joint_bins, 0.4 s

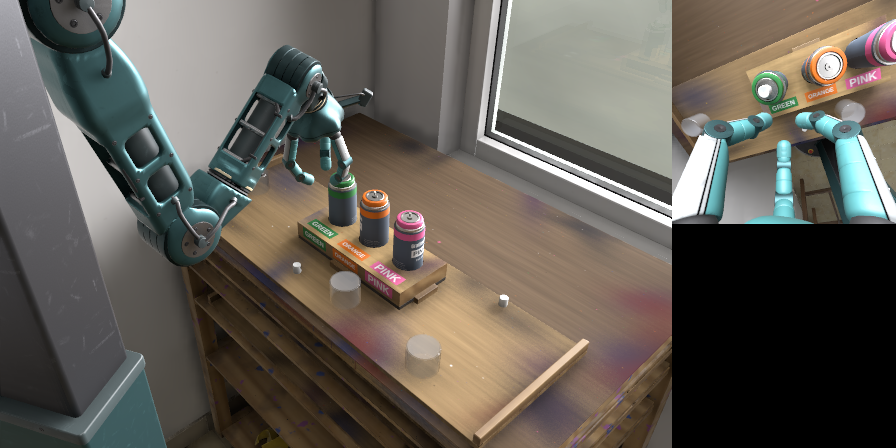R joints 27 8 125 23 -90 151, 445 -136 175, 13 -5 -99, -98 -17 -12, 34, tips 0 -25 153, 22 12 153, -22 13 152. Torso joints 754. Base. Camera -454 -481 769, 76 27 -59, 32 -95 -2

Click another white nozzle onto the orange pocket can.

135 92 114 137 148 103 58 128 128 128 128 128 128 128 128 128 128 128 128 128
